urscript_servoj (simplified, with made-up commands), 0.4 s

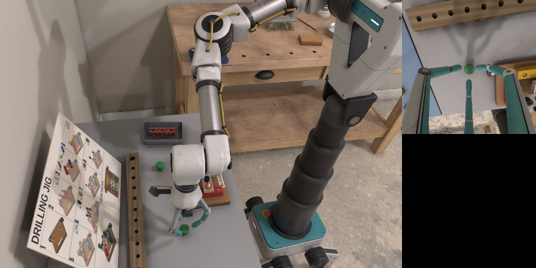R joints 75 -3 -109 74 80 -69 -145, 535 160 53, 0 0 -100, -68 -73 0, 40, tips 0 -28 199, 22 13 199, -22 13 199. Torso joints 498. Camera 660 639 944, -21 -67 -72, -97 25 5
servoj([1.3126, -0.0546, -1.9037, 1.2944, 1.3921, -1.2054, -2.5348])
rq_move(197)
set_thumb([0.000, -0.028, 0.199])
set_index([0.022, 0.013, 0.199])
set_middle([-0.022, 0.013, 0.199])
set_torso([0.498])

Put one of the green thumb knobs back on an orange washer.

servoj([1.3064, -0.0539, -1.9056, 1.2900, 1.3871, -1.1982, -2.5363])
rq_move(198)
set_thumb([0.000, -0.026, 0.200])
set_index([0.023, 0.013, 0.200])
set_middle([-0.023, 0.014, 0.199])
